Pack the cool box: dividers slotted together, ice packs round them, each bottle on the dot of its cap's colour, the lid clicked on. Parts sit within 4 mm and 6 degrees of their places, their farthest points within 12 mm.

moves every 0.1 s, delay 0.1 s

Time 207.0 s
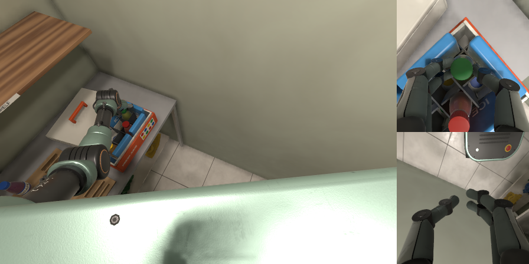C564 R555704271498599515401500490012t500485646i512514647m488514647e563608193 L399687374482591537593504535025t500521644i512479646m488479646e424607279

L500499499t500501500i500501500m500501500
Lt500502500i500499500m500499500
L500497499t500502500i500497500m500497500
L501491499t500502500i500496500m500496500
L500484499t500506500i500493500m500493500
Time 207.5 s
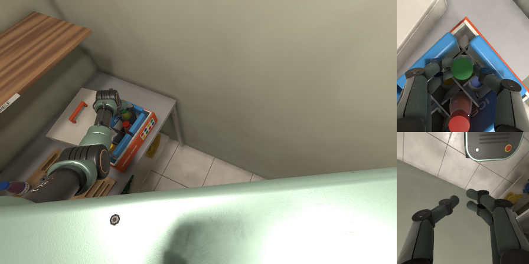C564 R555704271498599515401500490012t500485646i512514647m488514647e563608193 L399687374482591537593504535031t500525645i512476647m488476646e424608279

L498478496500499500500t500507500m500494500
L494477491499499500500
L486478480498497500500
L477482470498495500500t500501501
L470488460497494500500
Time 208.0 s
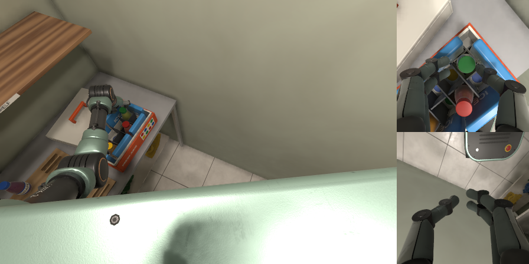C564 R555704271498599515401500490012t500485646i512514647m488514647e562608193 L395676369481592535592505538044t500531645i512470647m488470646e420612269

L466494455496493500500
L465497453496493500500
L464499452496492500500
L465500452496492501500
L465501453496492501500
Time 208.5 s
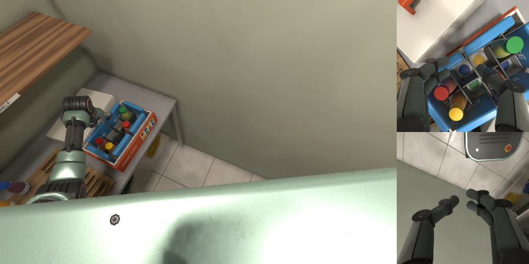C564 R555704271498599515401500490012t500485646i512514647m488514647e563608194 L377674346477594526587507549045t500532646i512470647m488470646e406615252

L465502452495492501500
L465502452495492500500
L466502452495492500500
L466502453495492501500
L465502452495492502500
